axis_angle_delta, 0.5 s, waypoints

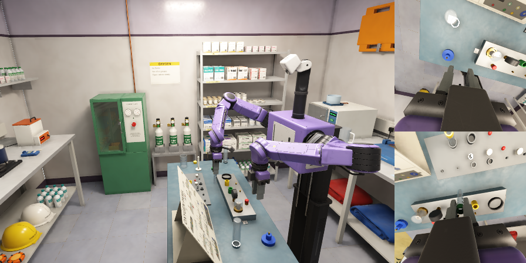R 484 -76 163, 1 0 -100, -12 -99 0, 17. L 401 260 213, 0 0 -100, 0 -100 -1, 32. Base. Camera 850 1047 792, -22 -92 -32, -97 23 -1

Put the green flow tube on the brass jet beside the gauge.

right position: -7.6 4.3 -0.9; rotation: 0.09 1.00 -0.01 0.6; gripper: 0.0
left position: 0.0 0.0 0.0; rotation: -0.05 -1.00 0.04 0.1
base: 0.0 0.0 0.0
